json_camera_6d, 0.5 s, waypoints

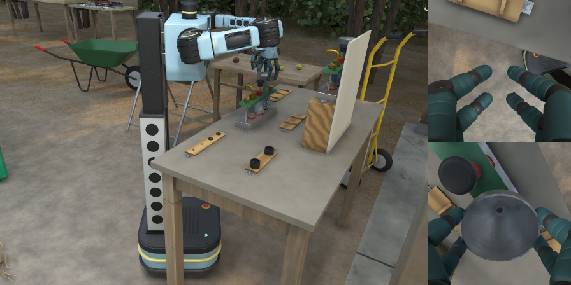R 250 -319 1607, -2 89 46, -38 -44 82, 73, tips 20 -45 130, 19 45 131, -19 46 131, -19 -44 131. L 233 -413 1858, -3 89 45, -30 42 -86, 16, tips 18 16 131, 19 -16 131, -19 -16 131, -19 16 131. Base. Camera 1481, 3 -89 -46
{"right": {"position": [0.250, -0.319, 1.607], "rotation": [-0.927, 0.154, -0.343, -0.376, -0.435, 0.818], "gripper": 0.073, "thumb": [0.020, -0.045, 0.130], "index": [0.019, 0.045, 0.131], "middle": [-0.019, 0.046, 0.131], "ring": [-0.019, -0.044, 0.131]}, "left": {"position": [0.233, -0.413, 1.858], "rotation": [0.955, 0.159, -0.252, -0.297, 0.424, -0.856], "gripper": 0.016, "thumb": [0.018, 0.016, 0.131], "index": [0.019, -0.016, 0.131], "middle": [-0.019, -0.016, 0.131], "ring": [-0.019, 0.016, 0.131]}, "base": [0.000, 0.000, 0.000]}

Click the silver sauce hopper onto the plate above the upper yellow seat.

{"right": {"position": [0.250, -0.346, 1.591], "rotation": [-0.926, 0.152, -0.345, -0.376, -0.430, 0.821], "gripper": 0.090, "thumb": [0.019, -0.053, 0.131], "index": [0.019, 0.052, 0.131], "middle": [-0.019, 0.053, 0.131], "ring": [-0.019, -0.053, 0.131]}, "left": {"position": [0.233, -0.413, 1.858], "rotation": [0.955, 0.159, -0.252, -0.296, 0.425, -0.855], "gripper": 0.016, "thumb": [0.018, 0.016, 0.131], "index": [0.019, -0.015, 0.131], "middle": [-0.019, -0.017, 0.131], "ring": [-0.019, 0.016, 0.131]}, "base": [0.000, 0.000, 0.000]}
